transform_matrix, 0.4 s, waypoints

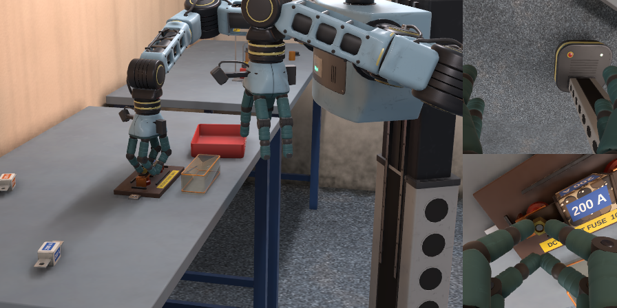R 493 -134 904, 0 0 -100, -82 -58 0, 8, tips 19 -12 131, 19 12 130, -19 6 129, -19 -6 129. L 362 360 1105, 0 0 -100, 0 -100 0, 112, tips 19 66 131, 19 -66 131, -19 -66 131, -19 66 131. Base. Camera 710 1543 1466, -23 -93 -30, -97 24 0
right matrix: 0.578 -0.816 0.000 0.493 -0.816 -0.578 0.001 -0.134 0.000 -0.001 -1.000 0.904; gripper: 0.008; thumb: 0.019 -0.012 0.131; index: 0.019 0.012 0.130; middle: -0.019 0.006 0.129; ring: -0.019 -0.006 0.129
left matrix: 1.000 0.000 -0.002 0.362 0.000 -1.000 0.000 0.360 -0.002 0.000 -1.000 1.105; gripper: 0.112; thumb: 0.019 0.066 0.131; index: 0.019 -0.066 0.131; middle: -0.019 -0.066 0.131; ring: -0.019 0.066 0.131
base: 0.000 0.000 0.000

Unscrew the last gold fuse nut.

right matrix: 0.138 -0.990 -0.001 0.501 -0.990 -0.138 -0.001 -0.131 0.001 0.002 -1.000 0.904; gripper: 0.014; thumb: 0.019 -0.016 0.131; index: 0.019 0.015 0.131; middle: -0.019 0.010 0.129; ring: -0.019 -0.009 0.129
left matrix: 1.000 0.000 -0.001 0.362 0.000 -1.000 0.001 0.360 -0.001 -0.001 -1.000 1.105
